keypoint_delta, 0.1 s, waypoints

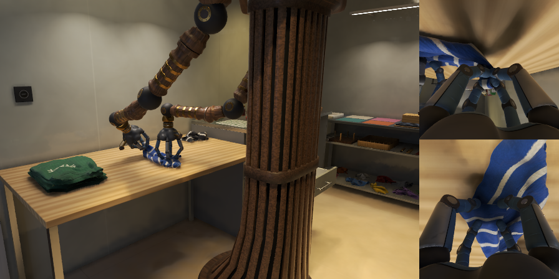R -243 496 1712, 0 100 1, -100 0 -1, 59, tips 0 -40 179, 39 0 179, 0 39 179, -39 0 179. L -411 456 1813, 40 71 58, -87 50 -2, 1, tips 0 12 175, 9 2 173, 2 -9 174, -10 3 174. Base. Camera 1319, 0 22 98, 100 0 0

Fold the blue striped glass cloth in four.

R500503500i500500500m500500500r500500500 L500501499504497502496501501t500479484i468499474m498533472r533497472 B499499500
